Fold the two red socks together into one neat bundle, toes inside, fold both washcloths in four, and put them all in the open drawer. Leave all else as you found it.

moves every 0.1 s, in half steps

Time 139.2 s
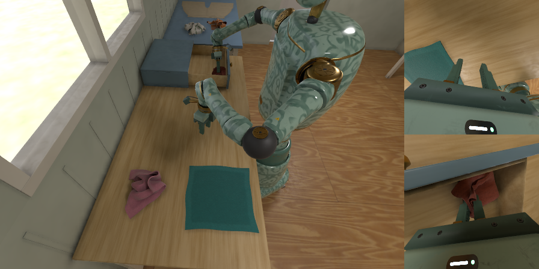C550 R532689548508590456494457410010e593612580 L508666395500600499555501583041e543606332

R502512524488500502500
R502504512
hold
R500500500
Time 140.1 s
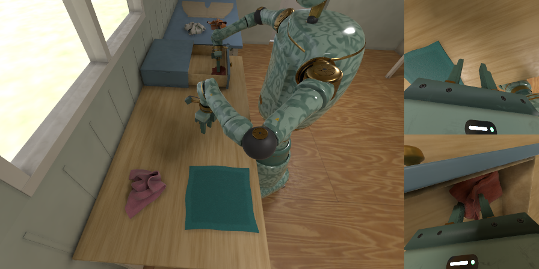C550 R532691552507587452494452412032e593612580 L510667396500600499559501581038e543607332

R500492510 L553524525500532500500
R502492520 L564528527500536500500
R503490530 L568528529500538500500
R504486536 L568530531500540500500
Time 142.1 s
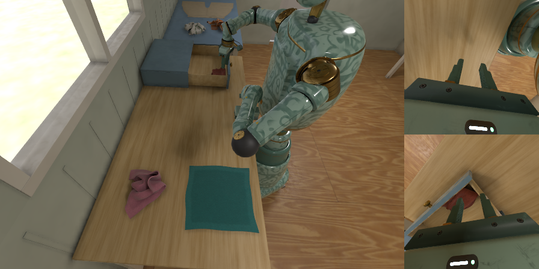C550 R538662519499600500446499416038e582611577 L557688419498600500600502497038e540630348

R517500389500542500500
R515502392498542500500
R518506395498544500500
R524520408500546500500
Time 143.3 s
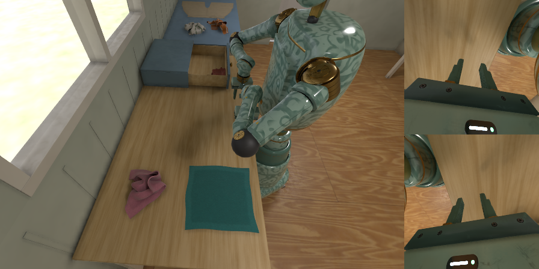C550 R557688476498600500400498501038e556636547 L557688419498600500600502497038e540629348

R504504497500504500500
R502500500
hold
hold
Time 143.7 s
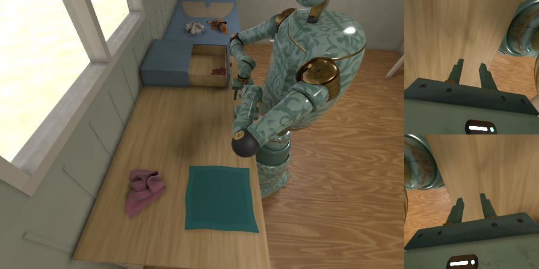C550 R558688475498600500400498503038e556636547 L557688419498600500600501497038e540630348

B500503500
B500509500
B499516500
B499522500
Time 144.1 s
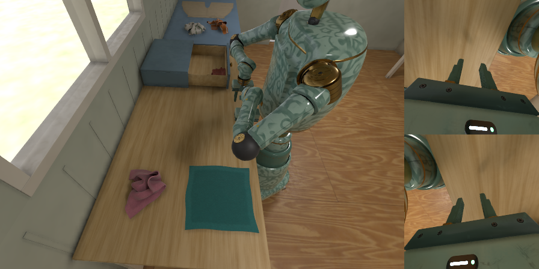C550 R558689472498600500400498503038e556636544 L557688415499600500600501497038e540630345

B499527500
B498533500
B498538500
B498543500
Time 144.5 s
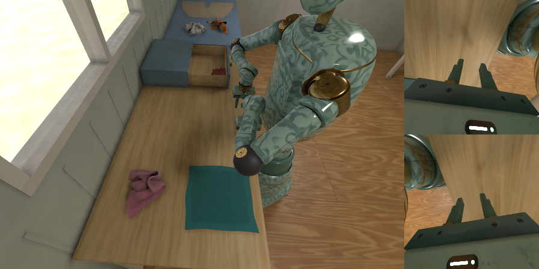C550 R558688456498600500400498503038e556636530 L557688399498600500600502497038e540630331

B498547501
B497551501
B497554500
B497556500
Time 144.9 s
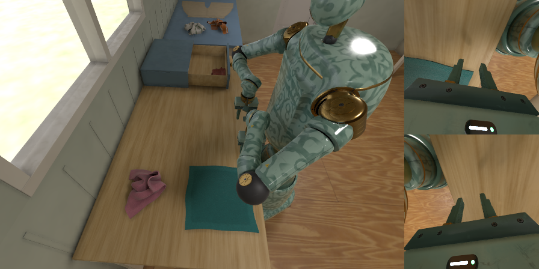C550 R557688436498600500400498503038e556636508 L557688379498600500600501497038e540630309

B497558500
B497559501
B497559501
R500500500 B497558500
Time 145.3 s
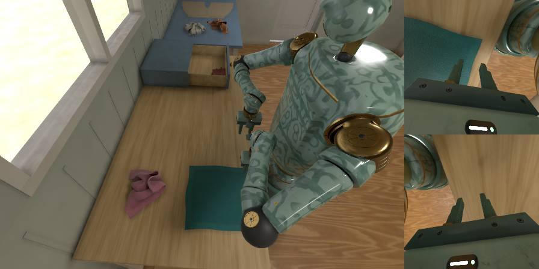C550 R557688407498600500400498502038e555636482 L556688351499600500600501498038e540630284

B498556500
B498554500
B497552501
B497549500
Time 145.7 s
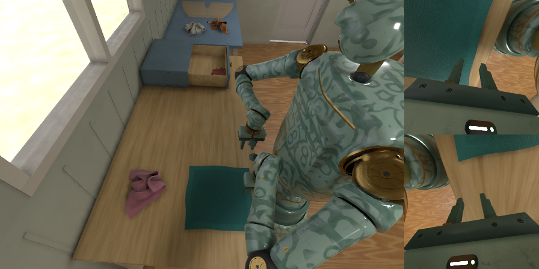C550 R557689384498600500400498502038e555636459 L556688327499600500600501498038e540630260

L502500500 B498545500
B498541500
B498535501
B499530500
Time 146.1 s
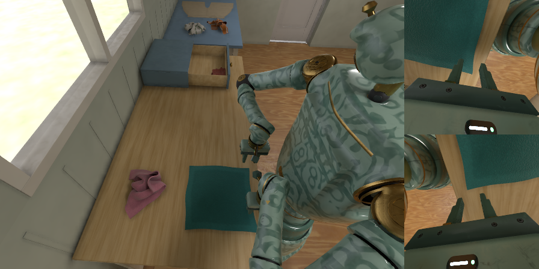C550 R557688367498600500400498502038e555636441 L556688310499600500600501498038e540630242

B499524500
B499518500
B499512500
hold
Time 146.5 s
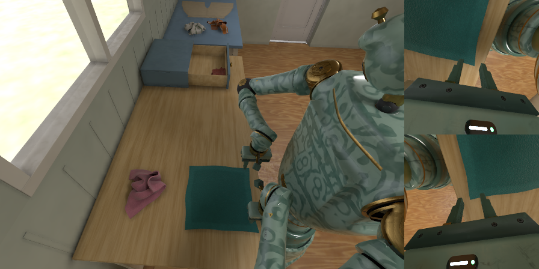C550 R557688360498600500400498502038e555636432 L556688303499600500600501498038e540630233

hold
hold
hold
hold
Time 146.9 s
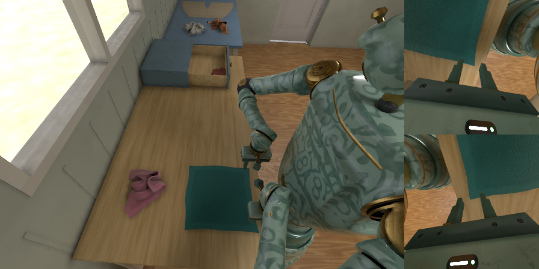C550 R557689360498600500400498502038e555636432 L556688304499600500600501498038e540630233

hold
hold
hold
R498510500500502500500 L500510498
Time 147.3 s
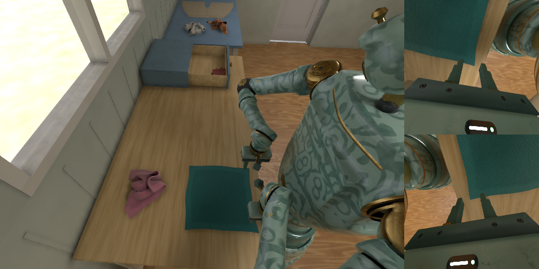C550 R557689360498600500400498502038e555636432 L556688304499600500600501498038e540630233

R496522503500504500500 L499522496
R495536505500506500500 L501536496500502500500
R495546505500506500500 L502546498
R496544503500504500500 L502546498
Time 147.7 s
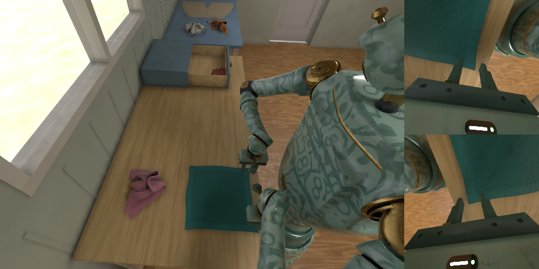C550 R556697361499600500400499506038e559640433 L556697303499600500600501497038e543634232

R498534500 L500536498
R500524500 L500524500
R500514500 L500514500
R502508500 L502508500
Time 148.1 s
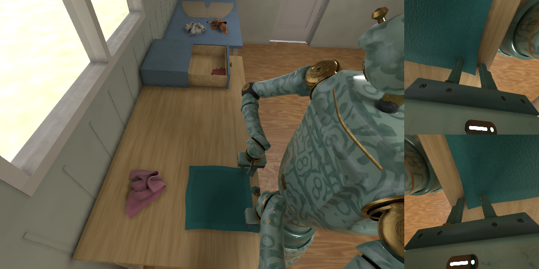C550 R555702361498600500400498507038e561642433 L556701303498600500600502497038e545636232

R502508500 L502508500
hold
hold
L502504500
R500504500500500498493 L500504500500500498493
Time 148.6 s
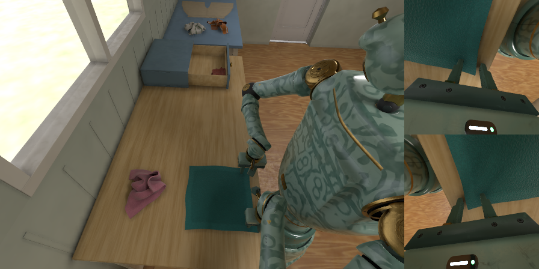C550 R556702361498600500400498507038e562642433 L556702303498600500600502497038e546637232

R498504500 L498504500
R496504499500500498487 L496504501500500498490
R494504499 L494504501500500498490
R494504501500502498490 L494504499500500498490
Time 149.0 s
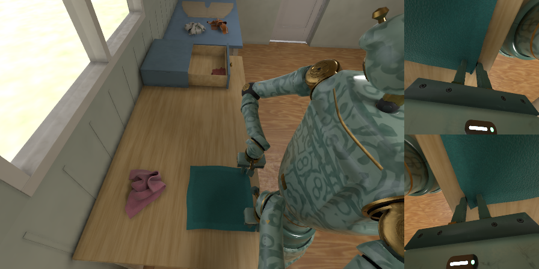C550 R554702361498600500400498507016e561642433 L555701303498600500600502497016e545636232

R492504501500502500490 L492504499
R492504501500500500494 L490504500500500500494
R490504502 L488504500
R490504502502500498495 L490502500500500500495
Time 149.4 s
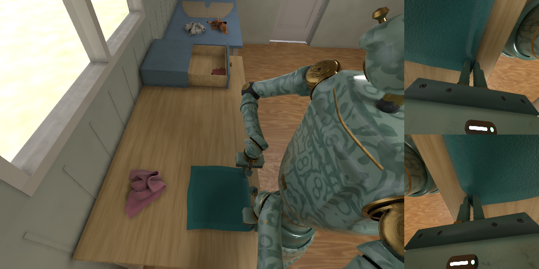C550 R553702361498600500400498507005e561642433 L553701303498600500600502496005e545636232

R490502502 L490502500500500500495
R491502504 L490502500
hold
R496502503
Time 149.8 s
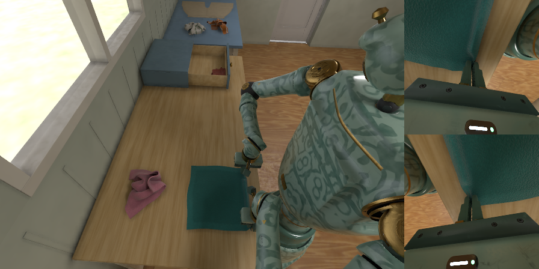C550 R552702361499600500400499507005e560641432 L552701303498600500600502496005e545635232

L498502498500498500490
hold
hold
R494490503500500498500 L495490497498500498500
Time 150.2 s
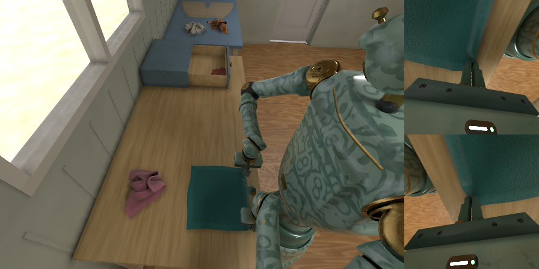C550 R552701361499600500400499507005e560641432 L552701303498600501600502497004e545635231

R491476504499500496500 L491476497499500496500
R480454503501500492500 L482454499498498490500
R472434503500498488500 L471434499498498486500
R456428506499498484500 L455426500499500484500
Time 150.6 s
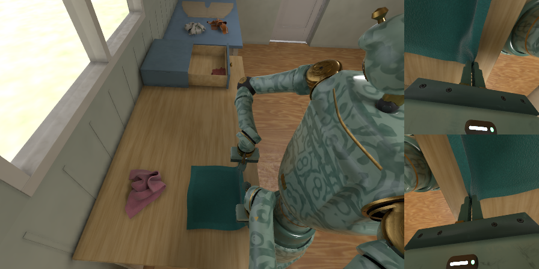C550 R548692362504600499400504507005e555635433 L548692303504600500600496497004e541628231

R443430508501500484500 L441430502499500484500
R430440506501500484500 L429440502499500482500
R422454506499500484500 L421452504499500482500
R416470507499500484500 L415468503499500484500
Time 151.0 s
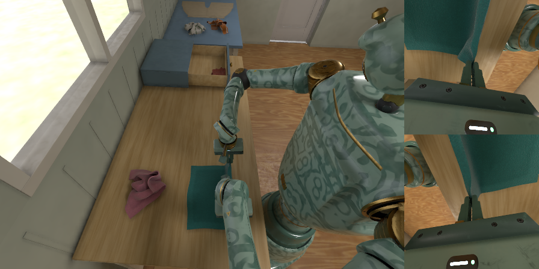C550 R533679362517599499402517507005e547624431 L534679303517598500598483497004e535617232

R410486508499500484500e472486468 L411484504498500486500
R410504508499500484500e474500458 L409504502497500484500
R412520507499500484500e475508450 L411520502497500484500
R418540506500500486500 L419540500500500486500
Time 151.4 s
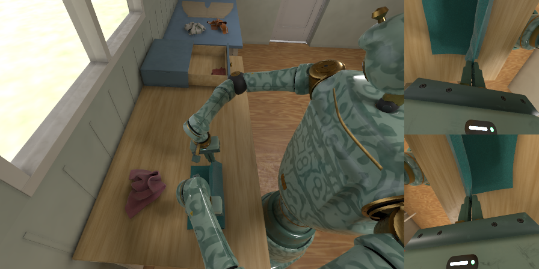C550 R514678363530595497405530507005e541623423 L515678304530595499595470497004e530615240

R426558507500500486500 L429556500498500486500
R442570506502500487500 L443570500498500488500
R458576505503500491500 L457576499498500490500
R476566504501498496500 L475568496
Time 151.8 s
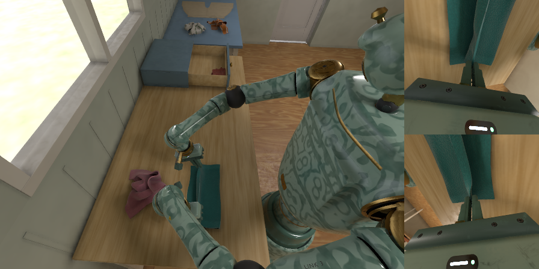C550 R501692364540592497408540507004e537628407 L502691304540592499592460497004e528623253

R489548504502498498524 L489548496498500498524
R505526503 L504524497
R516506501 L516504497
R516496501 L516496499
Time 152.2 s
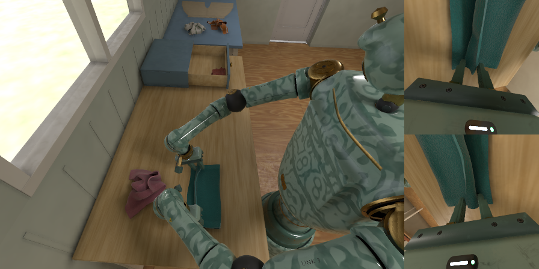C550 R501697364541591497409541506028e538630404 L502697304541591499591459497028e529626256

hold
L502502500
hold
L502500500
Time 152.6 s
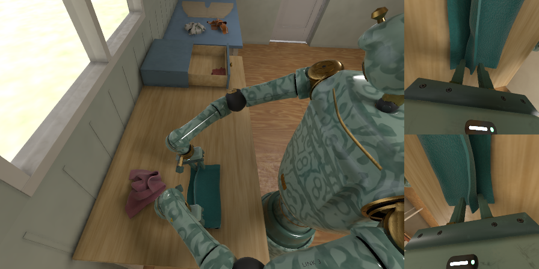C550 R502697364540591498409541506028e538630405 L502697304541591499591459497028e529626255

R502500500
R500500500500500502500 L500500500
R492502499499500504500 L494500499499500504500
R484502501499500508500 L488500500499500508500
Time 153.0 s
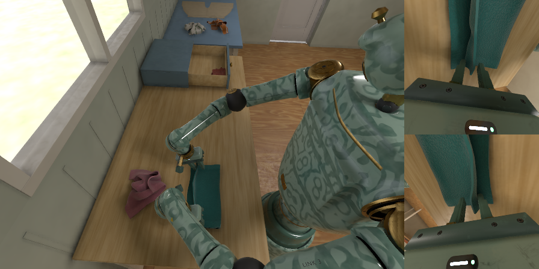C550 R501697364538592497408539506028e538630405 L502697304539592498592461497028e529626255

R472502503501500516500 L480500502500500512500
R462496503502502522500 L472502501500500514500
R460480503502500520500 L468500502501500516500
R466462502503502516540 L468494502501500518500
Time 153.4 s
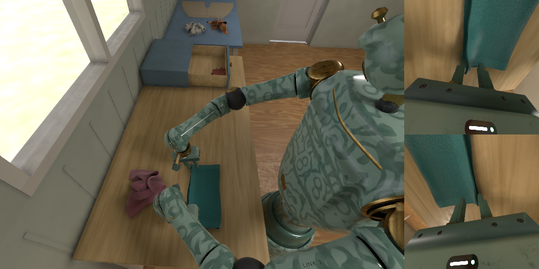C550 R493695365526597498404526506028e538629406 L496697304529596498596471497028e529625255

R479448498502508510540 L472478501500500514500
R492444489503516506540 L480462500502500510500
R504460479505530505529 L489446498501500506500
R513480469505542505500 L498438490501500504512
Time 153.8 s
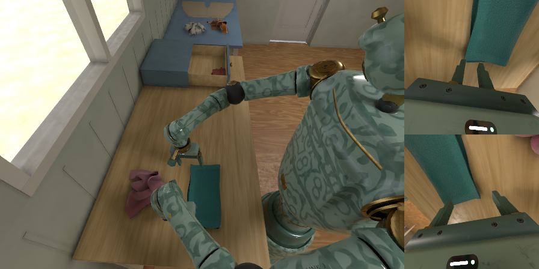C550 R492685362520598497405520524090e536624409 L492688304522598499597478497028e528621252

R518494462505548505500 L510442478501500506500
R519500460507552505500 L521450468500500510500
R521502460507554505500 L529456458500500512500
R521502460505554505500 L534458453500500512500
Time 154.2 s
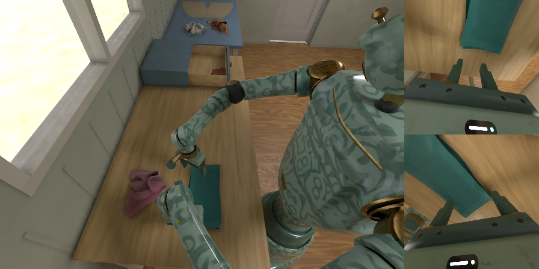C550 R496685353514599495420514559090e536624409 L497677296514599499599486497040e530615239

R522504462505554505500 L538460451500500512500
R522502462507554505500 L536460451500500514500
R520502462507554505500 L536462451502500512500
R519502460507552505500 L533466456502500510500
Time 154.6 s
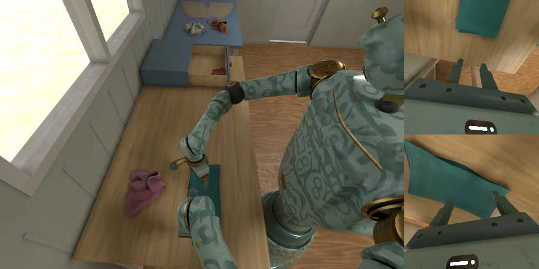C550 R501686345507600496450507586090e536623408 L504669286503600500600497497040e538610224

R520502462507552505500 L525474467499500508500
R520502464507554507500 L515484481499500504500
R520502464505552507500 L506492491
R517502469505546505500 L502498498500502500500
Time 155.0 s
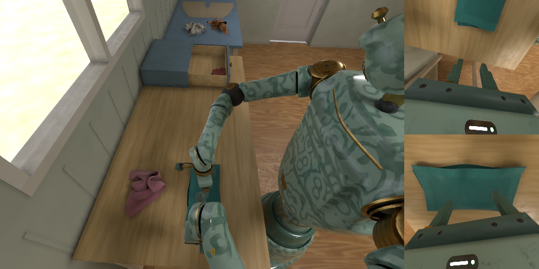C550 R504687338502600498482502598090e534622403 L507666282500600500600500497040e542607218

R514502475505534503500
R509500484502522502500 L502500500500500500500
R505500493500510500500
R502500500500504500500 L500500500
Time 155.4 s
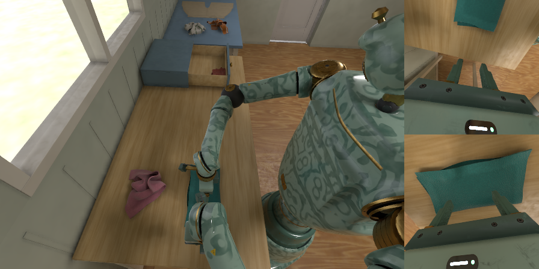C550 R507687334500600500500500600090e533621400 L507666282500600500600500497040e542607218

hold
hold
R498502500
R496514503500502500500
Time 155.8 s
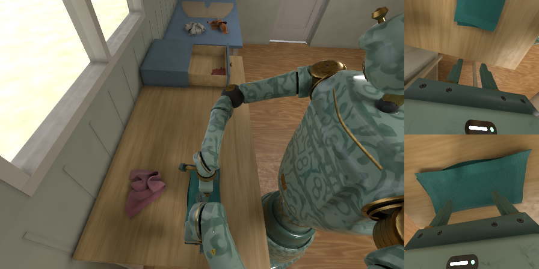C550 R506687334500600500501500600090e533622400 L507666282500600500600500497040e542607218

R493528507500504500500
R491544508500506500500
R491550508498506500500
R495546505
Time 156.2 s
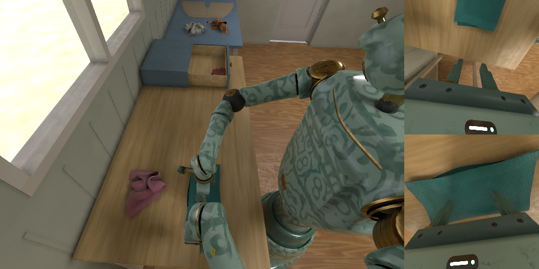C550 R504697336500600500505500600090e535626399 L507666282500600500600500497040e542607218

R498536502500502500500
R502522500
R502512500
R502510500
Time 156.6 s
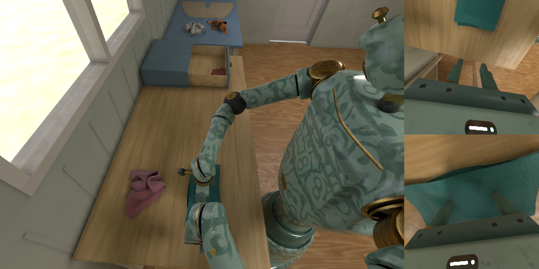C550 R504700336500600500505500600090e536629398 L507666282500600500600500497040e542607218

hold
R502506500
hold
R502506500
R502504500500500500490
hold
R500504502500500500490
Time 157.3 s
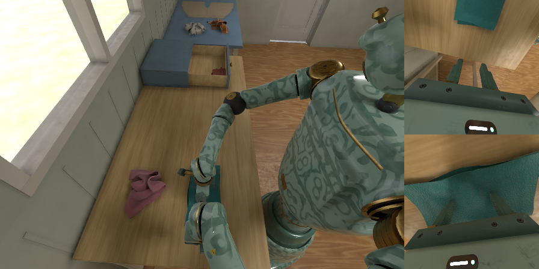C550 R504700336500600500505500600080e536629398 L507666282500600500600500497040e542607218

R501504504498500500490
R501506504500500500490
R501506504500500498490
R501504504500500498490
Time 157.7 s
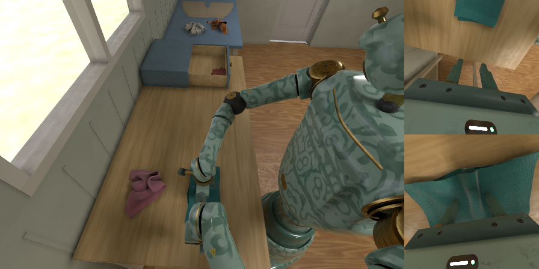C550 R504700336500600500505500600061e536629398 L507666282500600500600500497040e542607218

R501504504500500500490
R503504504500500500490
R503506504500500500490
R501504504500500500490
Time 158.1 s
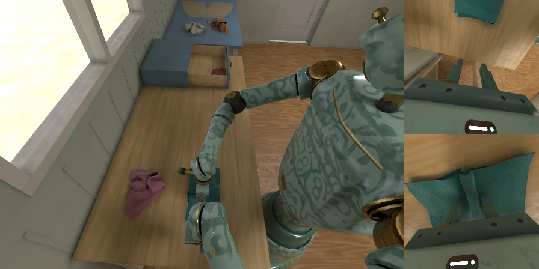C550 R504700337500600500505500600043e536629399 L507666282500600500600500497040e542607218

R501504504500500500490
R501506504500500500490
R501504504500500500490
R503504504500500500490
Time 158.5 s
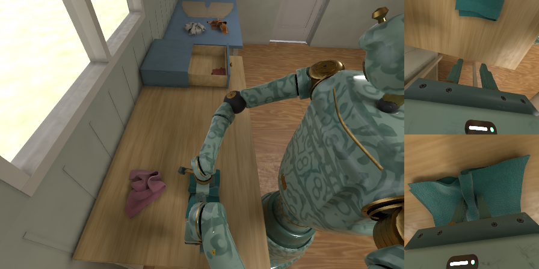C550 R504700337499600500505500600025e537629400 L507666282500600500600500497040e542607218

R503504504500500500490
R503504504500500498491
R503504504500500498492
R501504504502500500494
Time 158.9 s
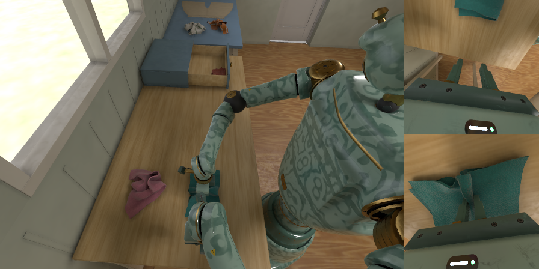C550 R504700338500600499505501600013e537629400 L507666282500600500600500497040e542607218

R500504502502500500494
R502504502500500500494
R502504502500502500494
R502504502500502500494
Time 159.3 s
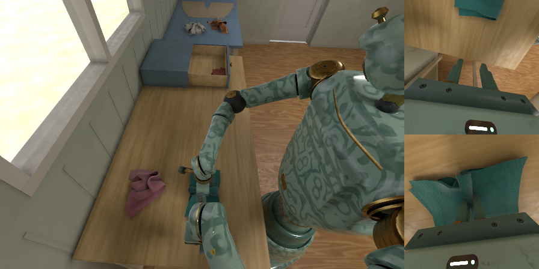C550 R504700338499600500505500600011e536629400 L507666282500600500600500497040e542607218

R502504502500500500495
hold
hold
hold
R502490502
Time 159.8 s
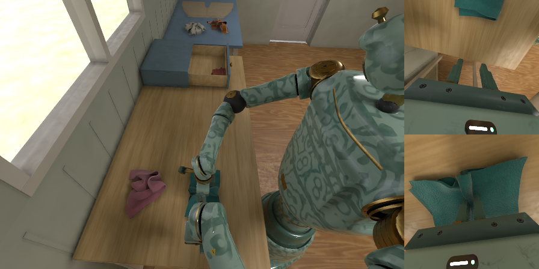C550 R504700338499600500505500600011e536629400 L507666282500600500600500497040e542607218

R500472502
R500446502
R500422502
R499410506
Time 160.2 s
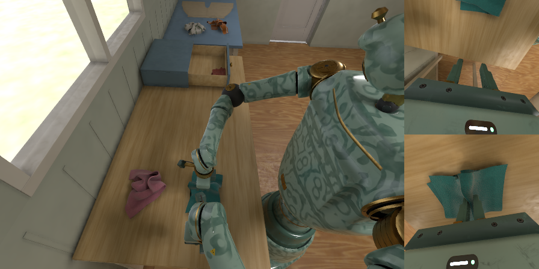C550 R504687338499600500505500600010e534623403 L507666282500600500600500497040e542607218

R499408514
R499414531
R498420545
R496422558502500498500
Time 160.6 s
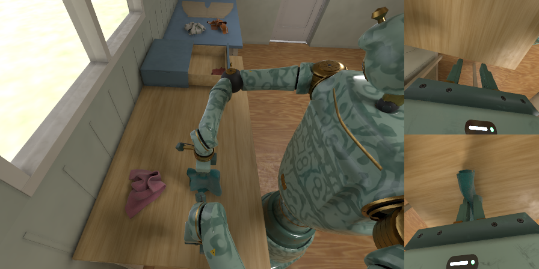C550 R504669345499600500505500600010e532611410 L507666282500600500600500497040e542607218

R497426563
R496430568500502498500
R496434570
R496444578
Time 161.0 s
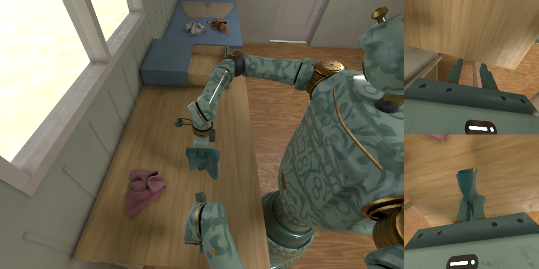C550 R503654360500600499506501600010e535601423 L507666282500600500600500497040e542607218

R495454584502500498500
R495464588e534486557
R494472592
R494476594
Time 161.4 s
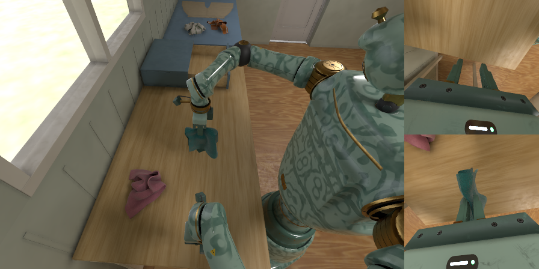C550 R502648377501600499506501600010e542597436 L507666282500600500600500497040e542607218

R494474594
R494474594
R494476592
R496476590502502500500
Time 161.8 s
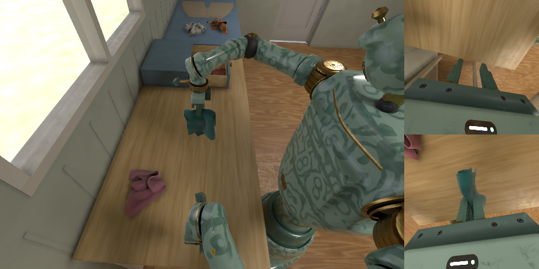C550 R500642400501600499506501600010e552594447 L507666282500600500600500497040e542607218

R494478582
R497482562
R497490541
R500494520
